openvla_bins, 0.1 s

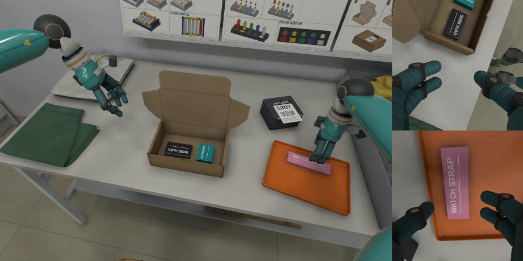R 386 62 716, 1 66 76, -40 70 -60, 57, tips 0 -38 145, 12 36 147, -12 36 146. L -225 -72 656, 43 65 63, 11 65 -75, 40, tips 0 29 146, 12 -28 147, -12 -28 147. Base. Camera 1477, -1 -65 -76

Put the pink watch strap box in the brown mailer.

127 137 136 126 128 128 115 128 128 128 128 129 128 128 129 128 128 128 128 128 128 128 81 128 128 128 128 128 128 128 128 128 128 128 128
